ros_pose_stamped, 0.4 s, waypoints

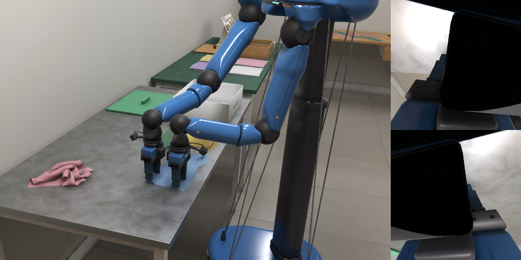R 553 112 835, -1 -1 -100, 58 81 -2, 48. L 462 176 835, -1 -1 -100, -57 -82 2, 48. Base. Camera 753 1527 1612, -23 -90 -38, -97 23 4
right_pose: {position: {x: 0.5528, y: 0.1116, z: 0.8348}, orientation: {x: -0.305, y: -0.952, z: 0.007, w: 0.003}}
right_gripper: {position: 0.0483}
left_pose: {position: {x: 0.4623, y: 0.1760, z: 0.8346}, orientation: {x: 0.953, y: -0.301, z: -0.004, w: 0.007}}
left_gripper: {position: 0.0480}
base: {forward: 0.0000, left: 0.0000, turn_left: 0.000}

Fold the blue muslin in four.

right_pose: {position: {x: 0.5543, y: 0.1113, z: 0.8109}, orientation: {x: -0.305, y: -0.952, z: 0.017, w: 0.004}}
left_pose: {position: {x: 0.4658, y: 0.1748, z: 0.8121}, orientation: {x: 0.953, y: -0.301, z: -0.006, w: 0.013}}
base: {forward: 0.0000, left: -0.0001, turn_left: 0.000}
